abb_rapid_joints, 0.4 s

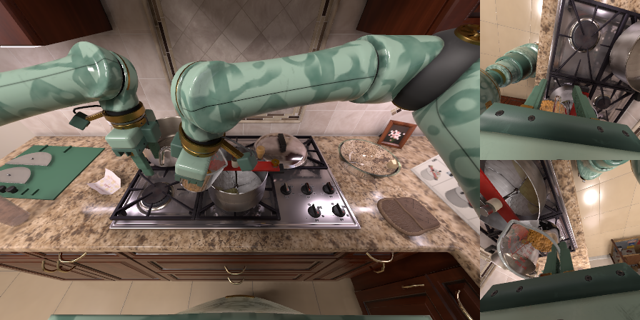R joints 110 7 -92 109 116 -81 43, 341 104 313, 16 31 -94, -98 12 -12, 4. L joints 102 52 -88 115 139 -118 13, 400 225 297, 0 0 -100, 100 -2 0, 50. Torso joints 464. Base. Head 0 45. Camera 113 0 594, 71 0 -71, 0 -100 0
T_ROB_R: MoveAbsJ [109.9,6.8,-92.1,108.9,116.3,-81.0,43.1], vmax, fine, tool0;
T_ROB_R: g_MoveTo 3.7;
T_ROB_L: MoveAbsJ [102.0,51.8,-88.2,115.2,139.3,-118.3,13.0], vmax, fine, tool0;
T_ROB_L: g_MoveTo 50.0;
Set_torso [463.8];
Set_base [0.0,0.0,0.0];
Set_head [0.1,44.9];

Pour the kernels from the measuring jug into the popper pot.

T_ROB_R: MoveAbsJ [104.3,10.7,-89.4,112.8,105.8,-76.0,43.8], vmax, fine, tool0;
T_ROB_R: g_MoveTo 0.0;
T_ROB_L: MoveAbsJ [102.0,51.7,-88.2,115.2,139.4,-118.3,13.1], vmax, fine, tool0;
